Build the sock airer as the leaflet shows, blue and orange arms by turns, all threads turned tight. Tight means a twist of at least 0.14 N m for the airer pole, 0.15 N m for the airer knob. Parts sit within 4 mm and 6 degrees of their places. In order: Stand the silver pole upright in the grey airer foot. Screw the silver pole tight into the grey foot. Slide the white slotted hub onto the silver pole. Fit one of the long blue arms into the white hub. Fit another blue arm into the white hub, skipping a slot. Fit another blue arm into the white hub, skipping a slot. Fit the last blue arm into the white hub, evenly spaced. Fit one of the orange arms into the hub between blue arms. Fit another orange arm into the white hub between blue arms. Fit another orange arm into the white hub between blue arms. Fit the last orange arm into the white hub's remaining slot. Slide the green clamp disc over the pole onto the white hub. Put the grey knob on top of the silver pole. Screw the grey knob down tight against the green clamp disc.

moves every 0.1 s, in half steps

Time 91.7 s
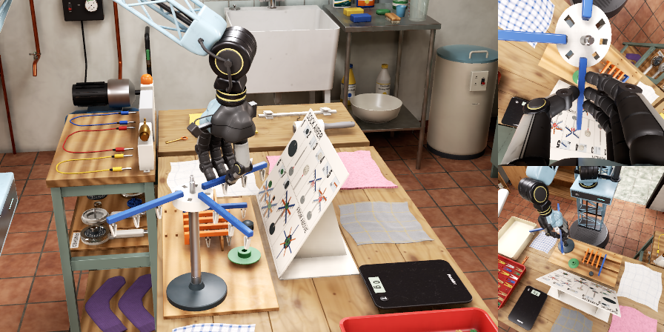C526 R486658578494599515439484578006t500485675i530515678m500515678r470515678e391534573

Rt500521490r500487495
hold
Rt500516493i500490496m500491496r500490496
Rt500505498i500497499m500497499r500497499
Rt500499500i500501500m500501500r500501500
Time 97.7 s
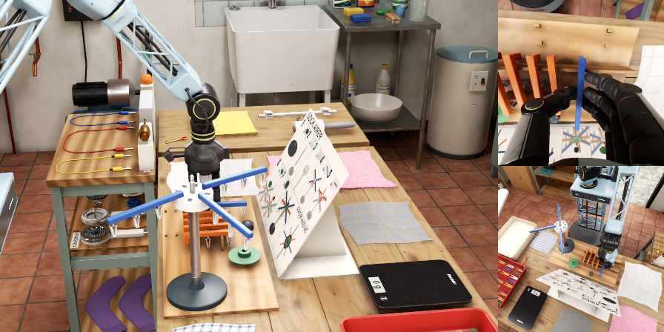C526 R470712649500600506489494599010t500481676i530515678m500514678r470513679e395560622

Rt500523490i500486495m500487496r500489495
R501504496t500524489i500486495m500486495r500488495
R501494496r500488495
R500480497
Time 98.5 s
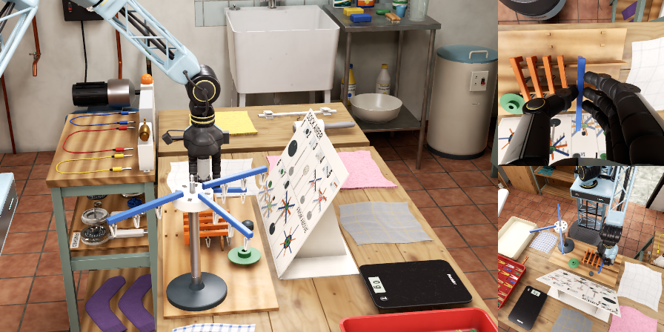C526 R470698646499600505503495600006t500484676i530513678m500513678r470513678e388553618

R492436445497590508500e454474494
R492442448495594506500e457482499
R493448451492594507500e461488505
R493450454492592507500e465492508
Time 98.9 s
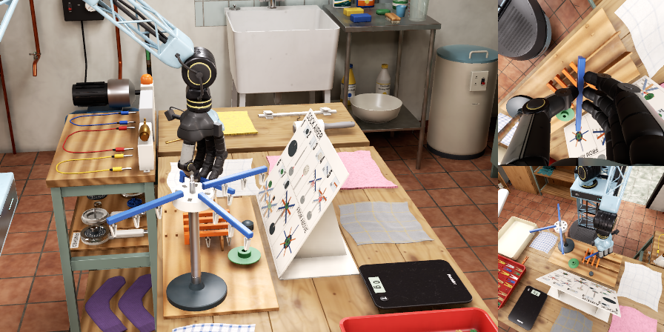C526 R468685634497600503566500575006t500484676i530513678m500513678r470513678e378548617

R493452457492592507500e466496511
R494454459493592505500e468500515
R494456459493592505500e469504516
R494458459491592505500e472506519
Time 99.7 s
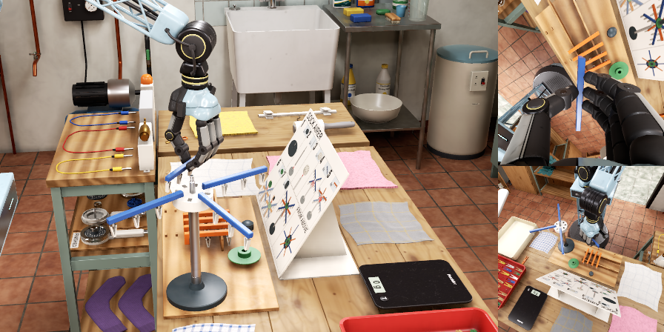C526 R465666617492600500586507449006t500484676i530513678m500513678r470513678e365549624

R495460458490592503500e482524536
R494458459488592503500e486528537
R493460457488592503500e490532538
R493460454488592503500e496536540
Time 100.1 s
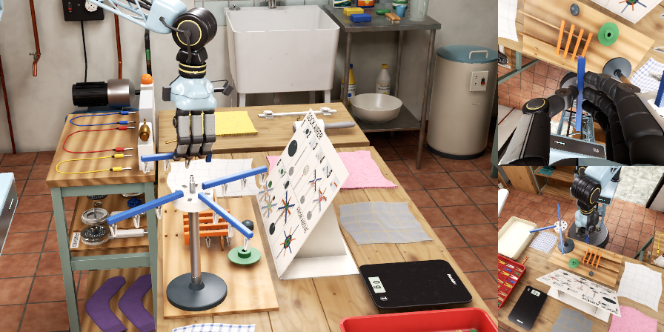C526 R463657608490599499533502406006t500484676i530513678m500513678r470513678e362555632

R491460450486592502500e501538541
R492460448486590502500e506542541
R490462441486590502500e515544540
R491468434486590502500e524546537
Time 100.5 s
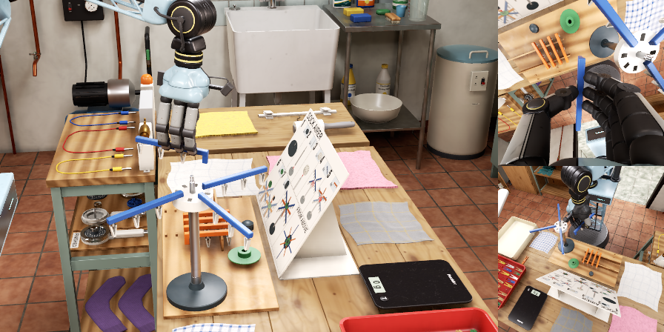C526 R461649596487599497466493406006t500484676i530513678m500513678r470513678e363563640

R489482423486588499500e534548534
R488500422487578500500e542548531
R491512444492548501500
R497516472
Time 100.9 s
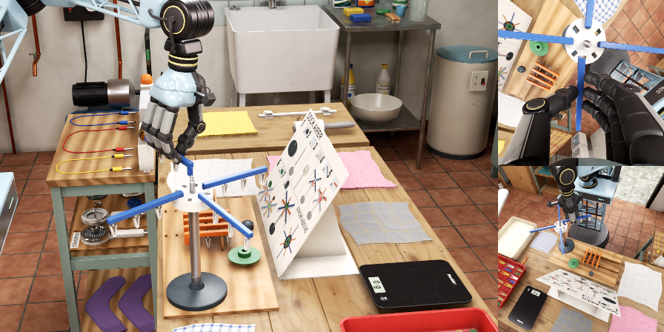C526 R458647582486599496423486438006t500484676i530513678m500513678r470513678e370572646

R499512492
hold
hold
hold
R497500500i500487494m500485493
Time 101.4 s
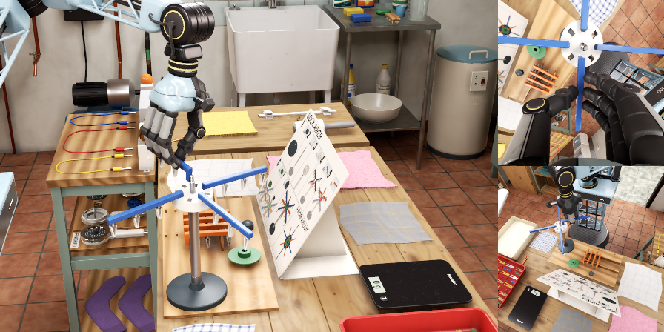C526 R458649581485599496423486438006t500484676i530513678m500513678r470513678e371572646

R496502499502502501500
R492504501503502502500
R490506500505504504500
R492510501
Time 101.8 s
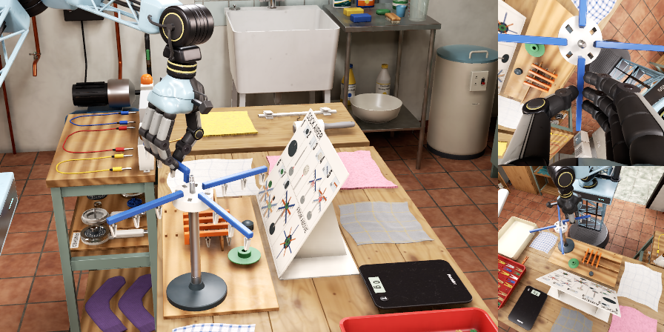C526 R457650581484599498422486439006t500483676i530512678m500512678r470513678e371572646

R496512502
R499512502
R497512500
R498512499
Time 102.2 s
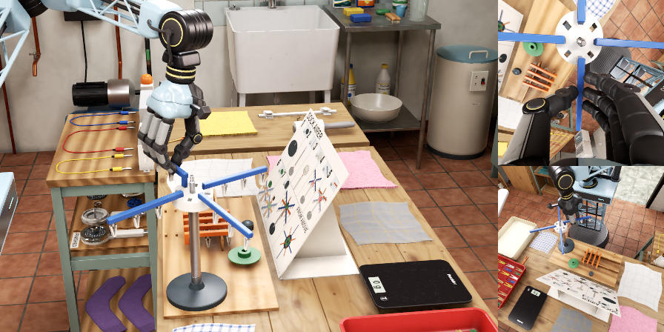C526 R456652582483599498422486440006t500483676i530512678m500512678r470513678e371572646

R500510500
R500506500
R500504500
hold
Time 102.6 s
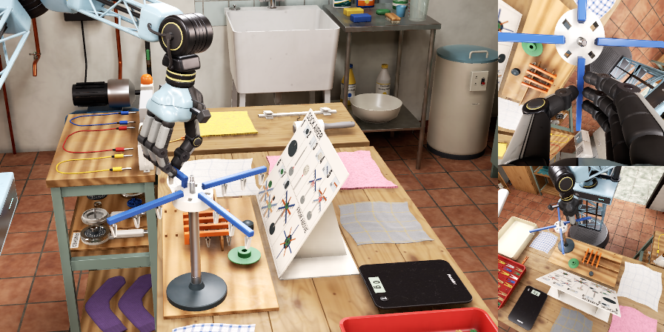C526 R456654582483599498422486439006t500483676i530512678m500512678r470513678e371573646

hold
hold
R498508499
R498516499
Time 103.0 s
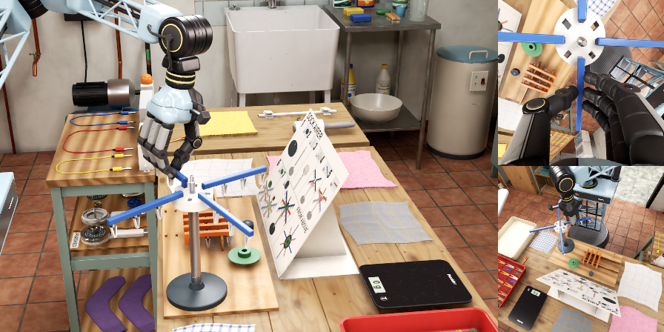C526 R456655582483599498422486439006t500483676i530512678m500512678r470513678e371573646

R500518500
R500516500
R500512500
hold
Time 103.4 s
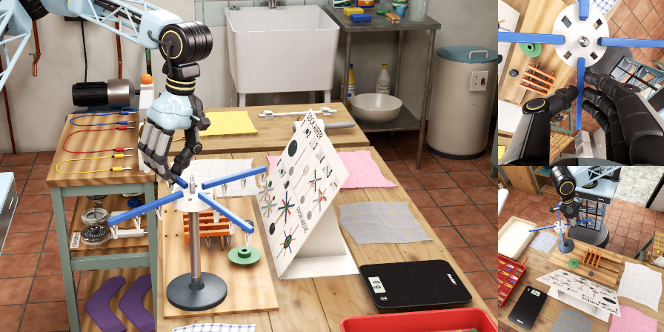C526 R456658582483599498422486440006t500483676i530512677m500512678r470513678e372574647

hold
hold
Rt500511496i500494498m500492497r500494498
Rt500501500i500499500m500499500r500499500
Rt500499500i500501500m500501500r500501500
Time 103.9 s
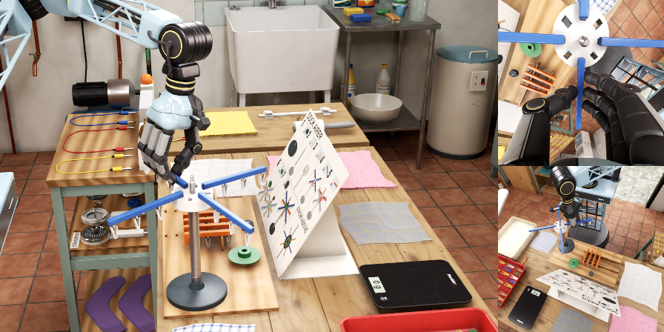C526 R456658582483599498422486440008t500482676i530513678m500513678r470514678e372574647

hold
Rt500500499i500501499m500501499r500501499
R500498500t500499499r500502499
R500492500t500496500i500504500m500504500r500504500
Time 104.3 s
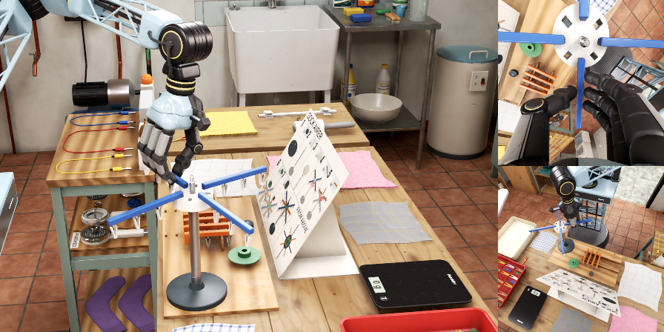C526 R456658582483599498422486440011t500481676i530515677m500515678r470515677e372574647

R500482500t500496499i500504500m500504500
R501466506502498501500t500497500i500504500m500504500r500504500
R504454518502490501500t500499500i500503500m500503500e486486492
R511464544507460501500r500502500e474472485
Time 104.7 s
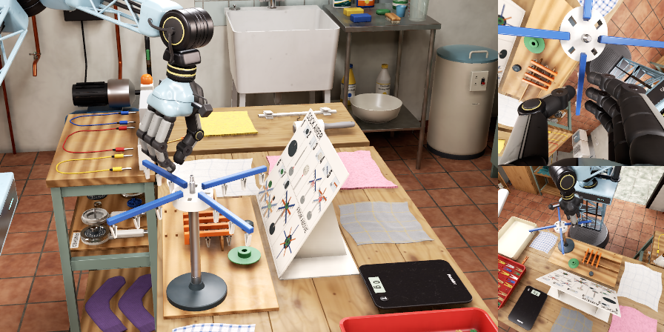C526 R456650584483599498426486434018t500477676i530519677m500519678r470519678e370572646

R518484568513430500500
R519498573517414498500
R518504568515410497500
R516510561515410497500e481454460
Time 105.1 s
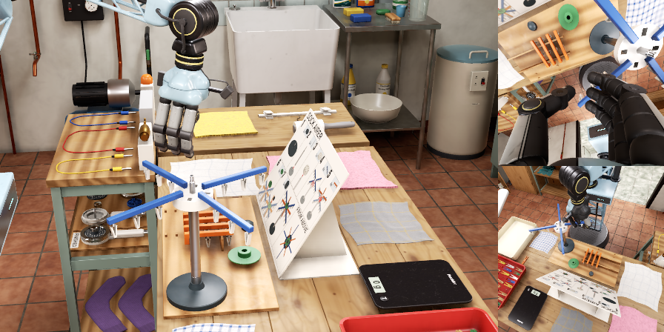C526 R461650600485599499480496402019t500477676i530520677m500520678r470520678e364561638

R513518554515410497500e491460460
R513526548515410497500e497460459
R511530544514410496500e502462458
R509534540514410496500e507466459
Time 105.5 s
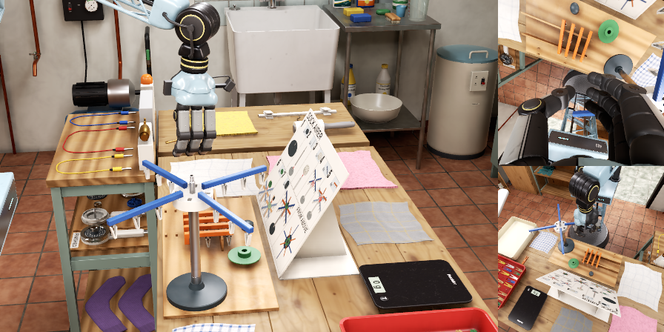C526 R463656610488599500546506411019t500477676i530520677m500520678r470520678e363553630

R509536537514412496500e511472460
R508538535512412494500e514476463
R508538532512410494500e517478465
R506540531512410494500e521482470
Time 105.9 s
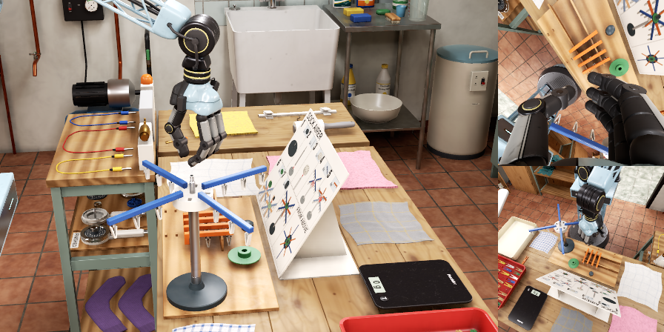C526 R465664618490600502591510460019t500477676i530520677m500520678r470520678e367548622

R508540529509410495500
R508542529509410495500
R508544529509410495500e526492477
R507544526509410492500e525496481
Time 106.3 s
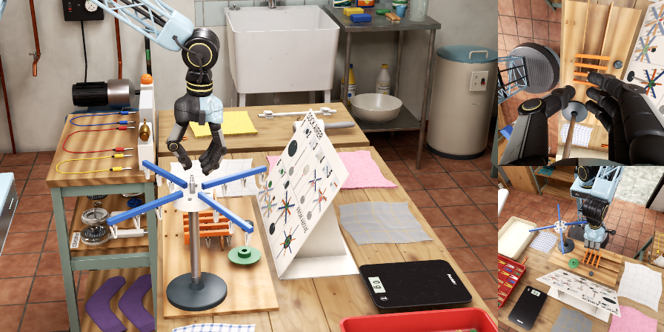C526 R467674624493600502596506526019t500478676i530520677m500520678r470520678e372546617

R506546528509410492500e528498484
R506546528508410493500e532500485
R507550526506410492500e534504489
R506552531506410492500e536508490
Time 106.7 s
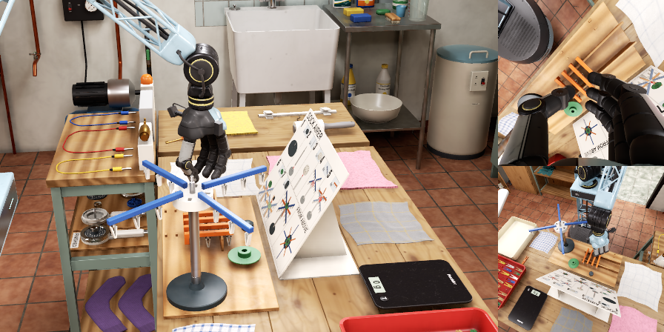C526 R469684630496600504558499581019t500478676i530520677m500520678r470520678e379547614

R506556531506410492500e539512493
R508558532505412494500
R508558532503420492500
R506546528503440492500
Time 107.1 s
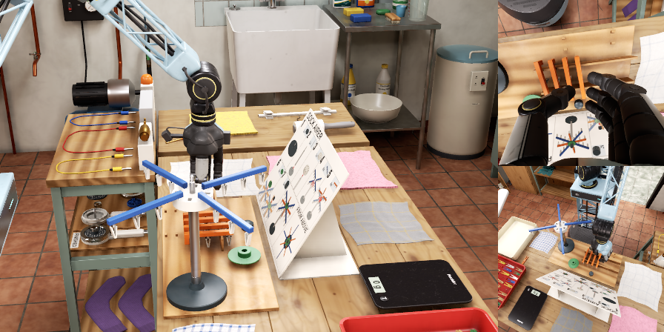C526 R471697637498600504500496600019t500478676i530520677m500520678r470520678e388550614

R504530518504462495500
R502514507501482498500
hold
R500500500
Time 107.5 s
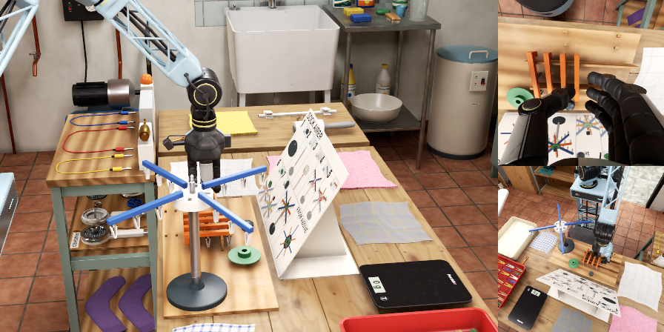C526 R471700639499600505488495599019t500478676i530520677m500520678r470520678e391552614

hold
hold
R498506499500498500500
R500516497
R500532497501496498500e513514510
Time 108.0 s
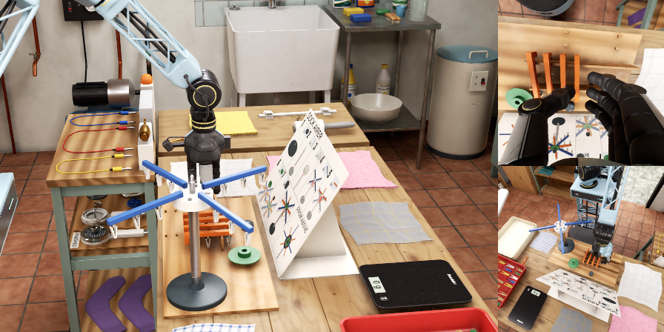C526 R471701639499600505487495599019t500478676i530520677m500520678r470520678e392552614

R498542496501494498500e517518514
R497542498
R500534500
R500524503
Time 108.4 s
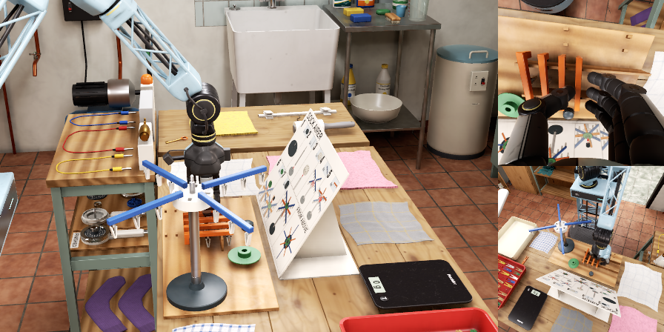C526 R471710639499600505484495599019t500478676i530520677m500520678r470520678e396556617

R498516506
R498510506
R499510504
R500508503
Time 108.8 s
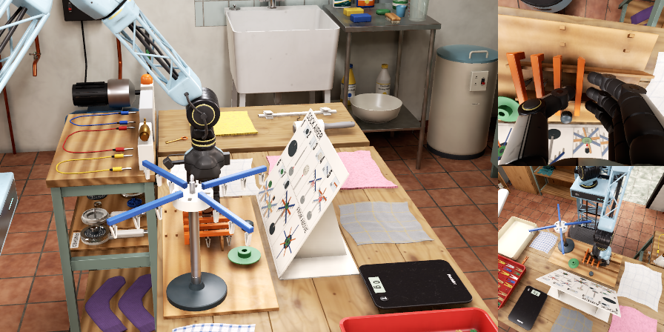C526 R471712640499600505484495599019t500478676i530519677m500520678r470519677e397557618

R499506502i500501501
R500506500r500501501
hold
Ri500503502r500502502
Rr500503502
Rt500501500i500501501m500499500r500501501
R500504500t500505500i500497501m500496500r500497501
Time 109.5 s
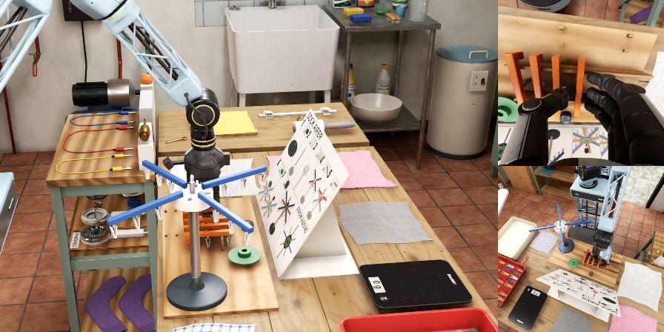C526 R471712640499600506484494599019t500478676i530518677m500520678r470519678e397557617

Rr500496500
Rt500505500i500496500m500496500
Rt500505500i500496500m500496500r500495500
Rt500505500i500495500m500496500
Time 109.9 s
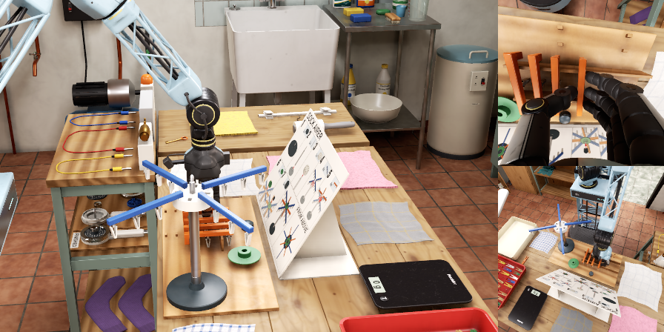C526 R470712641499600506484494599010t500482676i530516678m500516678r470516678e397557617

Rt500499500m500501500r500495500
Rt500505498i500498499m500498499r500498499
R501506496t500514494i500494497m500493497r500494497
Rt500523489i500490495m500489495r500490495
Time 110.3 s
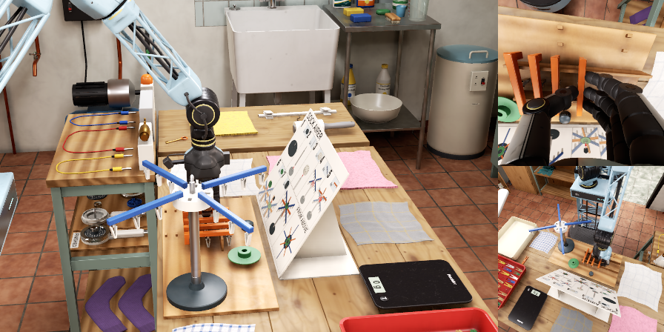C526 R471712641499600506484494599007t500484676i530515678m500515678r470515678e397557617

Rt500523488i500488495m500488495r500488495
Rt500522489
R500502497t500521490
R500492497
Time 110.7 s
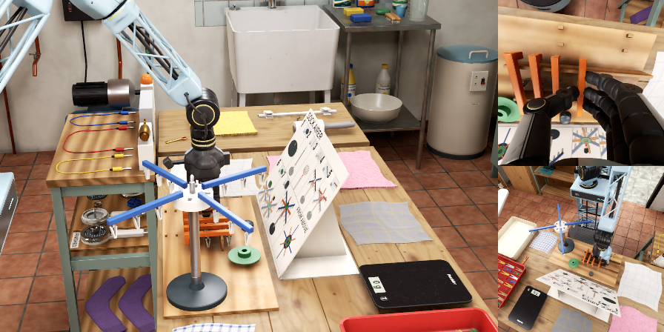C526 R470712640499600506484494599006t500485675i530515677m500515677r470514677e397557617

R500476497
R501446496
R501420488500504500500e462462477
R499404466500516500500e449452468
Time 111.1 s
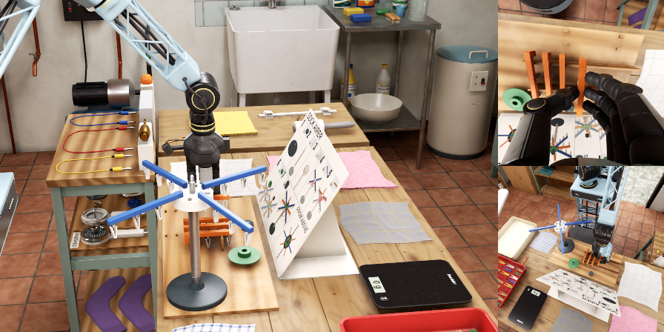C526 R471699638500600506487494599006t500485675i530515677m500515677r470514677e392552614

R496396443499530502500
R497392429499540502500
R500392426497544500500
R497394426497548500500e440454450
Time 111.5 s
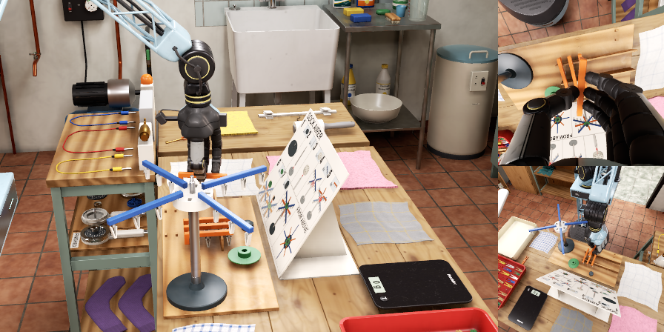C526 R470677623502600505516495598006t500485675i530515677m500515677r470514677e380540603

R497394426498552499500e441458449
R498394425498556499500e445460444
R499396420498558499500e449464439
R497400416500558500500e451468436
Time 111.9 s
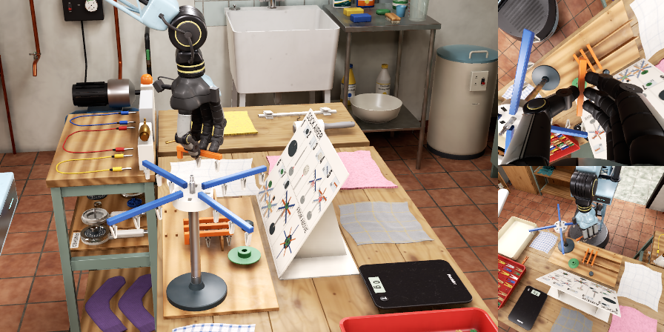C526 R469654607505600504555494584006t500485675i530515677m500515677r470514677e368531590

R497406411500560500500
R496414402500560500500
R496424395500560500500
R496440385501560498500
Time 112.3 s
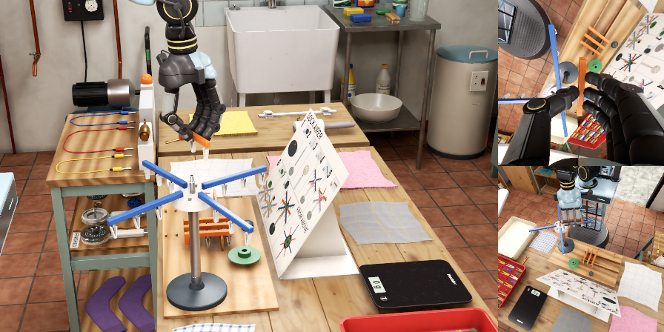C526 R468637586507600503585492552006t500485675i530515677m500515677r470514677e358525573

R497456378501558498500
R496476372501554498500
R498494371501552498500
R496514372501550498500
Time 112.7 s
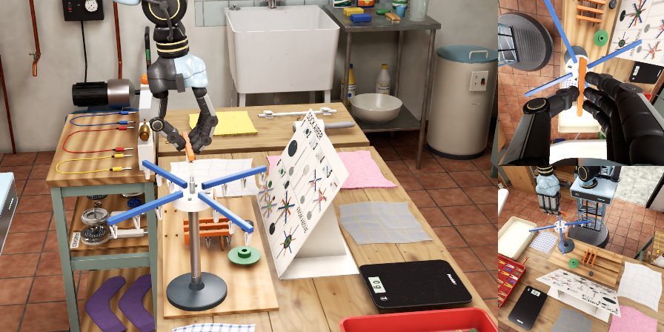C526 R467634559509600503598490514006t500485675i530515677m500515677r470514677e354522554

R496534382501544498500
R498560425501536498500e520506552
R500582467500528497500e539512592
R502570494498518499500e538512578
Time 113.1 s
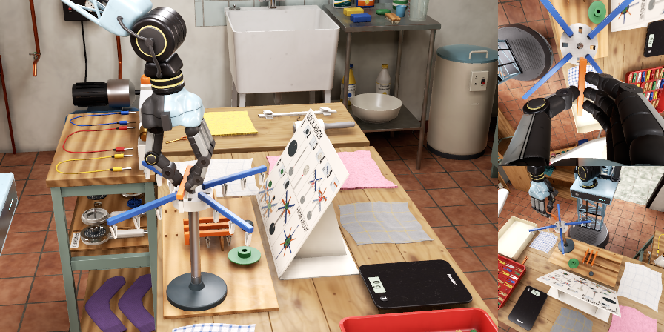C526 R466647545511599502599489490006t500485675i530515677m500515677r470514677e358523562

R501544496
R499520494
hold
hold
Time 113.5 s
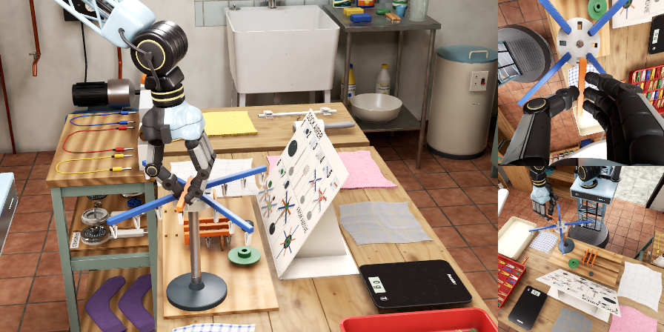C526 R466651545511599501599489488006t500485675i530515677m500515677r470514677e362525568

hold
R500502500497500500500
R497506500
R497510500496498502500
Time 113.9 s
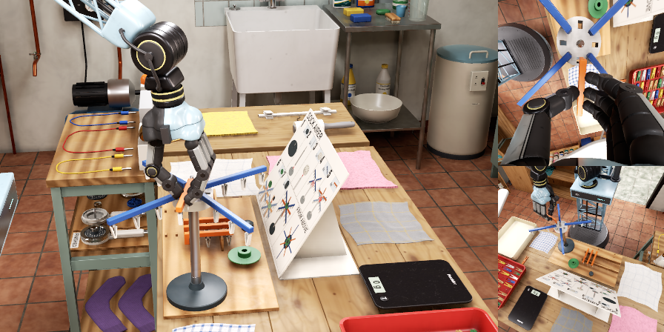C526 R466652545511599500599489488006t500485675i530515677m500515677r470514677e362525568

R497512498
R498514499
R498514499
R500514497
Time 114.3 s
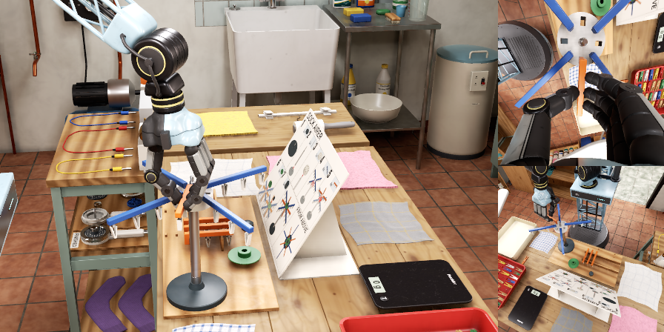C526 R466655544510600499599490489006t500485675i530515677m500515677r470514677e364525571

R501512498
R500508500
R500506500
hold
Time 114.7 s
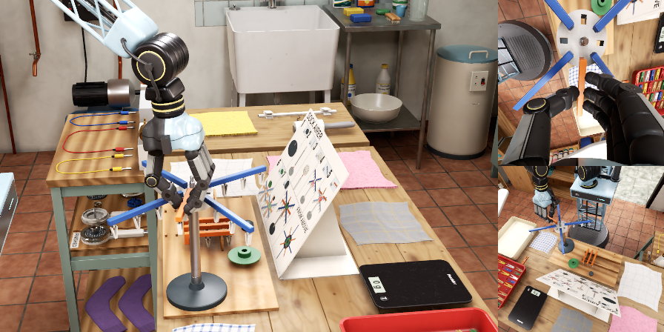C526 R466657544510599499599490489006t500485675i530515677m500515677r470514677e365526572

hold
hold
hold
R500506500
R500514500
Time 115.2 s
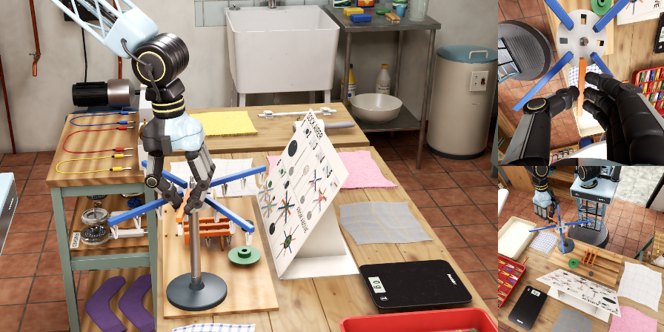C526 R466657544510599499599490489006t500485675i530515677m500515677r470514677e365526572

R500518500
R500518500t500520491m500488496r500487495
hold
hold
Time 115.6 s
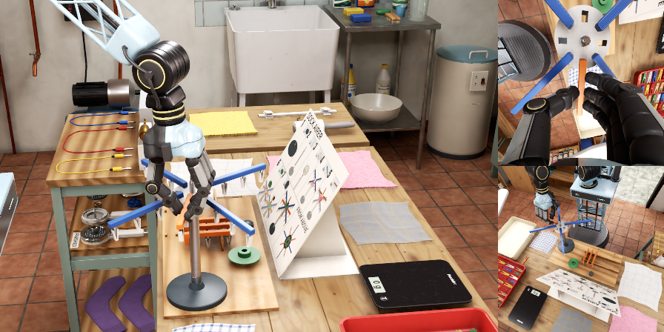C526 R466660544510599499599490489006t500485675i530515677m500514677r470514678e368527574

hold
R500502500
Rt500515493i500491497m500491496r500490496
Rt500505498i500497499m500497499r500497499
Rt500499500i500501500m500501500r500501500
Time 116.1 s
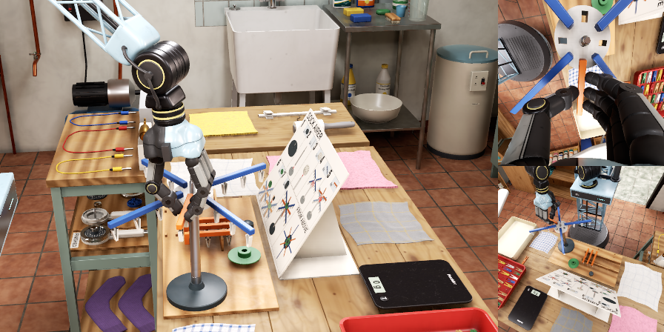C526 R466660544510599499599490489007t500484675i530515677m500515678r470515678e368527574

hold
Ri500501500m500501500r500501500
Rt500499500i500501500m500501500r500501500
Rt500497500i500503500m500503500r500503500
